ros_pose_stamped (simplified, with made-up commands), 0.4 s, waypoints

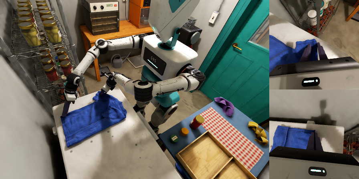R 732 -133 876, 51 26 -82, 2 -96 -29, 3. L 437 -201 868, 31 -41 -86, -81 -59 0, 29. Base. Camera 634 464 1646, -42 -53 -73, -83 54 9
right_pose: {position: {x: 0.7321, y: -0.1327, z: 0.8757}, orientation: {x: -0.954, y: 0.030, z: -0.263, w: 0.143}}
right_gripper: {position: 0.0029}
left_pose: {position: {x: 0.4369, y: -0.2014, z: 0.8685}, orientation: {x: 0.859, y: -0.436, z: 0.239, w: 0.120}}
left_gripper: {position: 0.0286}
base: {forward: 0.0000, left: 0.0000, turn_left: 0.000}

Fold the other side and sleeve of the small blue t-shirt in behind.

right_pose: {position: {x: 0.7320, y: -0.1326, z: 0.8763}, orientation: {x: -0.955, y: 0.028, z: -0.262, w: 0.136}}
right_gripper: {position: 0.0059}
left_pose: {position: {x: 0.4367, y: -0.2017, z: 0.8677}, orientation: {x: 0.860, y: -0.436, z: 0.238, w: 0.121}}
left_gripper: {position: 0.0117}
base: {forward: 0.0002, left: 0.0000, turn_left: 0.000}
